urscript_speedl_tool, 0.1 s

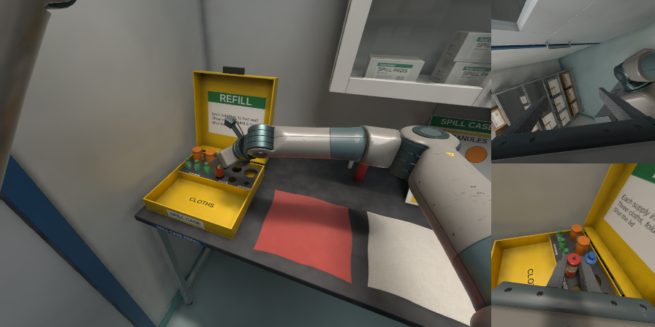R -99 411 572, -53 64 56, 72 0 69, 28. L -291 -153 -105, -22 73 -64, 37 67 64, 128. Base. Head -2 36. Camera 513, 0 59 81, 100 0 0

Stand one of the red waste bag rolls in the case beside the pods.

speedl(in_tool([-0.017, 0.000, -0.004, 0.00, 0.00, 0.00]), a=5) # right
rq_move(207) # right
speedl(in_tool([0.000, 0.000, 0.000, 0.00, 0.00, 0.00]), a=5) # left
rq_move(0) # left
set_base([0.000, 0.000, 0.00])
set_head([0.00, 0.00])
